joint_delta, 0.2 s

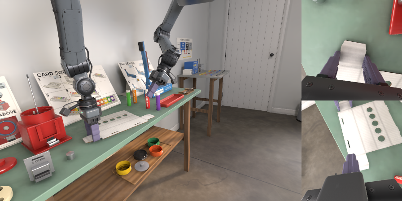R joints 39 20 -126 106 31 -53 50, 209 74 978, 40 50 -77, 78 -63 0, 0. L joints 59 37 -122 73 -35 -11 6, 388 307 864, 0 0 -100, 84 -54 0, 54. Torso joints 702. Base. Camera -29 788 1176, 30 -91 -29, -95 -29 -6

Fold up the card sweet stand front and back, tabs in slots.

R499500500499500501500501 L504476496484494507469490 B500500500
